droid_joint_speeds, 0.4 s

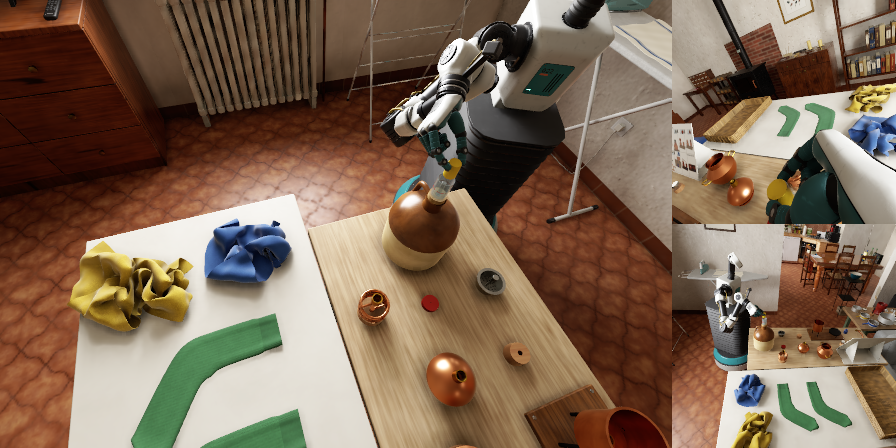R joints 45 40 134 27 -100 98, 546 -324 339, 70 46 -54, 55 -83 1, 12, tips 15 26 124, 15 62 125, 7 45 63, -10 43 56, -22 42 51. Torso joints 199. Base. Camera 1016 -521 794, -53 -3 -85, -14 99 5

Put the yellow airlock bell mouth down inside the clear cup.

[0.00, -0.01, -0.03, 0.00, 0.03, 0.00, 1.00, 0.000, 0.000, 0.000, 0.000, 0.000, 0.000, 0.000, 0.000, 0.000, 0.000, 0.000, 0.000, 0.000, 0.000, 0.000, 0.000, 0.000, 0.000, 0.000]
